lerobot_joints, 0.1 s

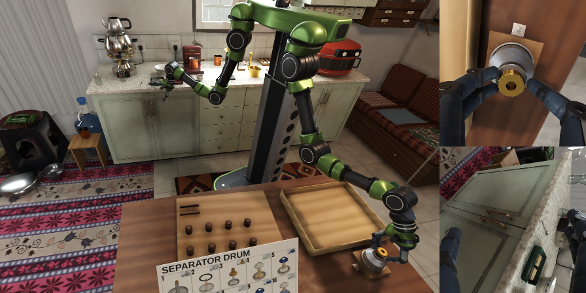R joints 49 11 106 0 -105 0, 445 -648 152, 50 -60 -62, 40 -47 79, 126, tips 0 -75 146, 12 74 147, -12 74 147. L joints 89 29 77 7 -66 170, 99 844 108, 0 0 -100, 18 98 0, 34, tips 0 26 145, 12 -25 147, -12 -25 146. Torso joints 597. Base. Camera 862 848 902, -43 -64 -64, -86 51 6
{"right_j1.pos": 49.4, "right_j2.pos": 10.8, "right_j3.pos": 106.4, "right_j4.pos": -0.4, "right_j5.pos": -105.4, "right_j6.pos": 0.2, "right_grip.pos": 100, "right_thumb_x.pos": 0.0, "right_thumb_y.pos": -74.9, "right_thumb_z.pos": 145.6, "right_index_x.pos": 11.5, "right_index_y.pos": 73.7, "right_index_z.pos": 146.7, "right_middle_x.pos": -11.5, "right_middle_y.pos": 73.7, "right_middle_z.pos": 146.7, "left_j1.pos": 89.4, "left_j2.pos": 28.7, "left_j3.pos": 77.5, "left_j4.pos": 6.7, "left_j5.pos": -66.5, "left_j6.pos": 169.8, "left_grip.pos": 27, "left_thumb_x.pos": 0.0, "left_thumb_y.pos": 26.3, "left_thumb_z.pos": 145.2, "left_index_x.pos": 11.5, "left_index_y.pos": -25.0, "left_index_z.pos": 146.5, "left_middle_x.pos": -11.5, "left_middle_y.pos": -25.1, "left_middle_z.pos": 146.3, "t1.pos": 596.9, "forward.pos": 0.0, "left.pos": 0.0, "turn_left.pos": 0.0}

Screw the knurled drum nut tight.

{"right_j1.pos": 49.4, "right_j2.pos": 10.8, "right_j3.pos": 106.4, "right_j4.pos": -0.4, "right_j5.pos": -105.4, "right_j6.pos": 0.2, "right_grip.pos": 100, "right_thumb_x.pos": 0.0, "right_thumb_y.pos": -74.8, "right_thumb_z.pos": 145.6, "right_index_x.pos": 11.5, "right_index_y.pos": 73.6, "right_index_z.pos": 146.8, "right_middle_x.pos": -11.5, "right_middle_y.pos": 73.6, "right_middle_z.pos": 146.8, "left_j1.pos": 89.3, "left_j2.pos": 28.7, "left_j3.pos": 77.5, "left_j4.pos": 6.7, "left_j5.pos": -66.6, "left_j6.pos": 169.6, "left_grip.pos": 27, "left_thumb_x.pos": 0.0, "left_thumb_y.pos": 24.5, "left_thumb_z.pos": 145.2, "left_index_x.pos": 11.5, "left_index_y.pos": -22.5, "left_index_z.pos": 146.5, "left_middle_x.pos": -11.5, "left_middle_y.pos": -23.4, "left_middle_z.pos": 146.3, "t1.pos": 596.9, "forward.pos": 0.0, "left.pos": 0.0, "turn_left.pos": 0.0}
